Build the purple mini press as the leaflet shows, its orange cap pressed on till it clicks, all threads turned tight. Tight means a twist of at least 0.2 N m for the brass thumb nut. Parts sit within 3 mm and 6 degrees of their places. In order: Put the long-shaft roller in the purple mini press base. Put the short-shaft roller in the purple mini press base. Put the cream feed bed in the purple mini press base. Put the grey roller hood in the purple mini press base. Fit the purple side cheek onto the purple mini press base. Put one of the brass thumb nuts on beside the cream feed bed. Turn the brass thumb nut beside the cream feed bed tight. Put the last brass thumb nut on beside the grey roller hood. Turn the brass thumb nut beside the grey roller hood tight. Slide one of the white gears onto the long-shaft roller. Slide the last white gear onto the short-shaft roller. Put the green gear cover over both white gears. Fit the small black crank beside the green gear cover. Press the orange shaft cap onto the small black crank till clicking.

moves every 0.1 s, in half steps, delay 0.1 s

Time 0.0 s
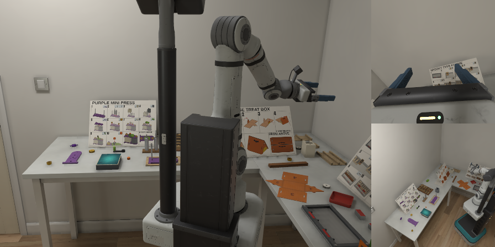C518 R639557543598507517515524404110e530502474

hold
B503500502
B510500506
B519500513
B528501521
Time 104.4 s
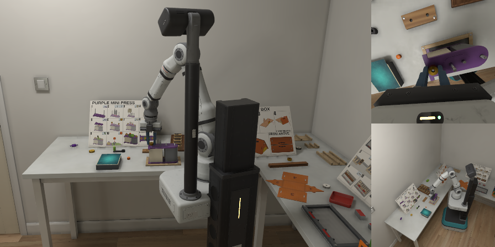C518 R454651633501600500594499467024e499525587

R500500500501624501500
R500500500500624500500
R500500500500626500500
R500500500500626500500
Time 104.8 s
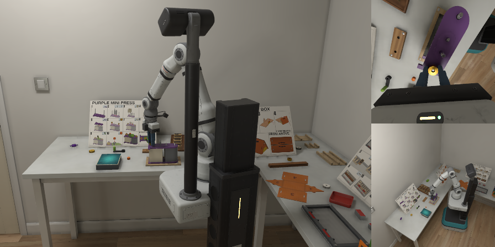C518 R454651633501600500534499406024e499525587

R500500500500624500500
R500500500500624500500
R500500500500624500500
R500500500500624500500
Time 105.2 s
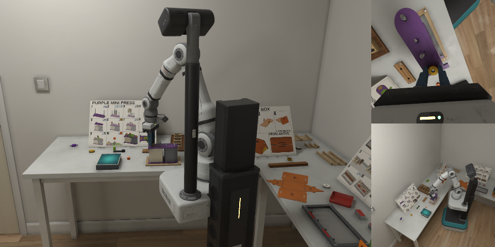C518 R454651633501600500448500415024e499525587

R500500500501624501500
R500500500500626500500
R500500500500626500500
R500500500500624500500
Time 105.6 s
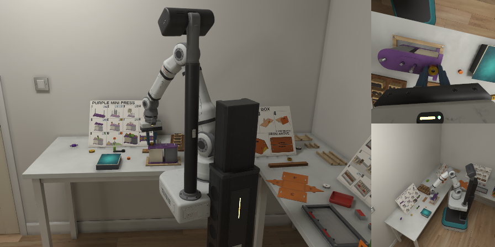C518 R454651633501600500401501488024e499525587

R500500500500624500500
R500500500500624500500
R500500500501624501500
R500500500501624501500
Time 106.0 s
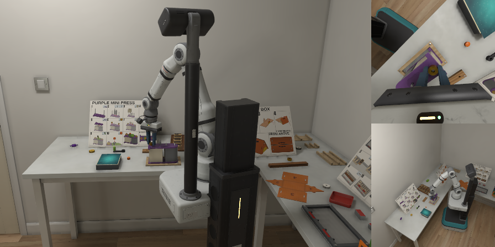C518 R454651633501600500428501569024e499525587

R500500500500624500500
R500500500500626500500
R500500500500626500500
R500500500500616500500
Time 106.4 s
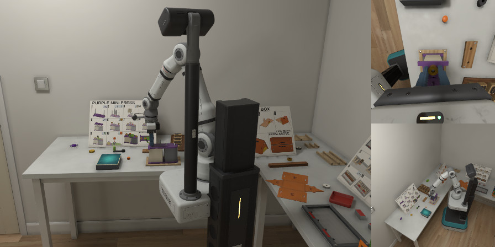C518 R454651633501600500510500600024e499525587

R500500500500574500500
R500500500500530500500
hold
hold
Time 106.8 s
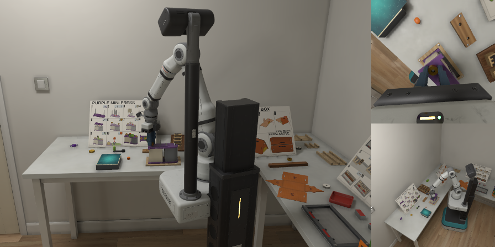C518 R454651633501600500552500586024e499525587

R500500500500500500510
R500500500500500500509
hold
hold
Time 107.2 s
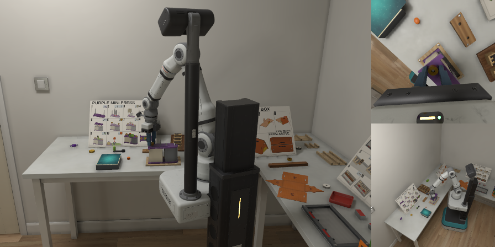C518 R454651633501600500552500586033e499525587

R500500500500492500500
R500500500500450500500
R500500500500404500500
R500500500500380500500
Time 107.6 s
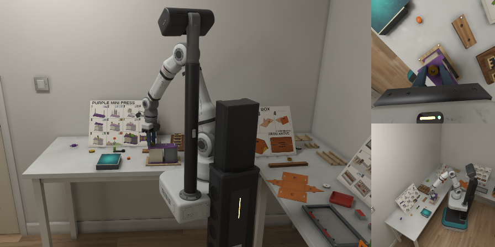C518 R454651633501600500530500595033e499525587

R500500500500376500500
R500500500500376500500
R501500499500376500500
R501500499500376500500
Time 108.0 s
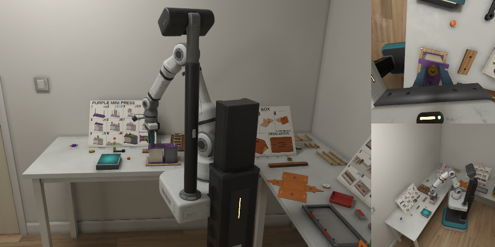C518 R454651633501600500445500584033e499525587

R500498500500376500500
R500498500500376500500
R500500500500374500500
R500500500500374500500
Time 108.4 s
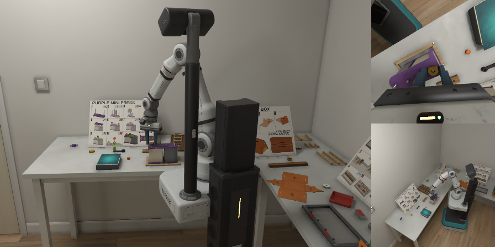C518 R454651633500600500400500498033e499525587

R500500500500376500500
R500500500500376500500
R500500500501376499500
R500500500501376499500
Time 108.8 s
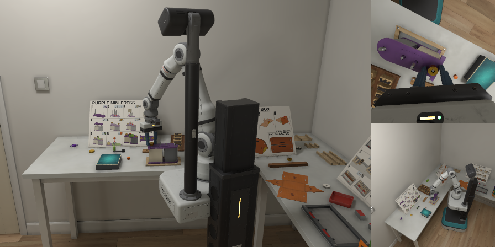C518 R454651633500600500430500428033e499525587

R500498500500376500500
R500498500500376500500
R501500501500376500500
R500500500501374499500
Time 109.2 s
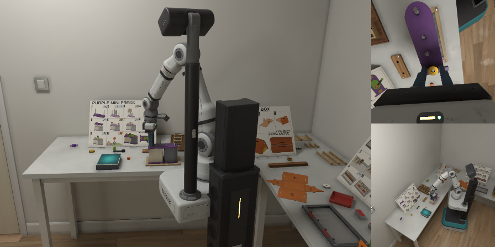C518 R454651633501600500512500401033e499525587

R500500500501374499500
R500500500500376500500
R500500500500376500500
R500500500500376500500
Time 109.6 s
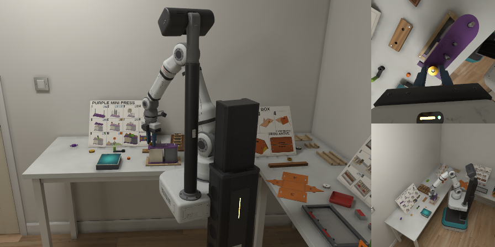C518 R454651633501600500585499447033e499525587

R500500500500376500500
R500500500500376500500
R500500500500384500467
R501498499500424500500
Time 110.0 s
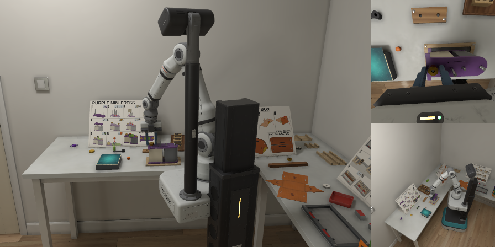C518 R454651633501600500594499533033e499525587

hold
R500500500
hold
hold
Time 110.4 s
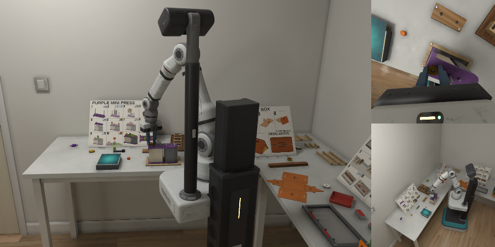C518 R454651633501600500585499553024e499525587

R500500500500508500500
R500500500500550500500
R500500500500596500500
R500500500500618500500
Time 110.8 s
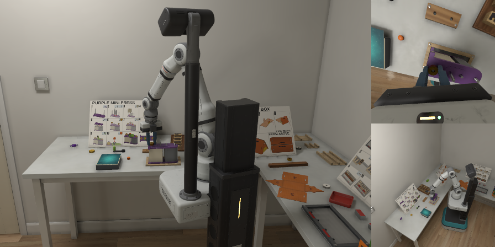C518 R454651633501600500598499522024e499525587

R500500500500622500500
R500500500500624500500
R500500500500626500500
R500500500500626500500
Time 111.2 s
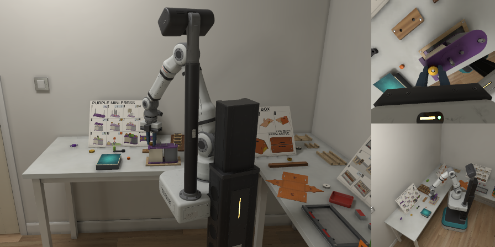C518 R454651633501600500579499438024e499525587

R500500500500624500500
R500500500500624500500
R500500500500624500500
R500500500500624500500
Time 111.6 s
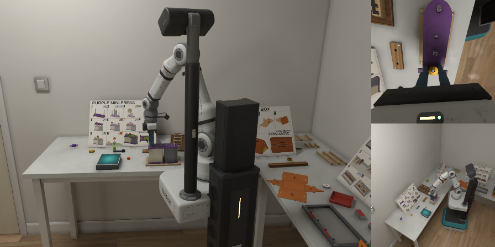C518 R454651633501600500501500400024e499526587

R500500500500624500500
R500500500500624500500
R500500500500626500500
R500500500500626500500
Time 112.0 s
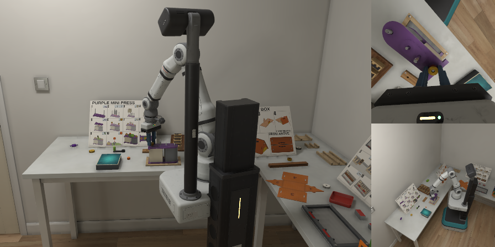C518 R454652633501600500423500437024e499526587

R500500500500624500500
R500500500500624500500
R500500500500624500500
R500500500500624500500
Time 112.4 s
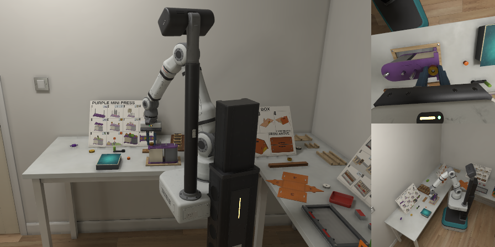C518 R454652633501600500402501520024e499526587

R500500500500624500500
R500500500500624500500
R500500500500624500500
R500500500500626500500
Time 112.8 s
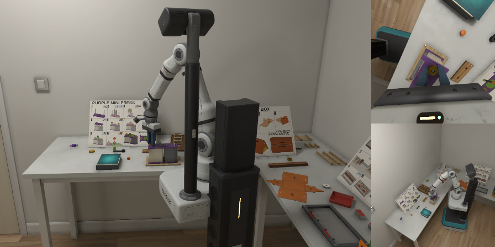C518 R454652633501600500454501589024e499526587

R500500500500626500500
R500500500500624500500
R500500500500616500500
R500500500500576500500
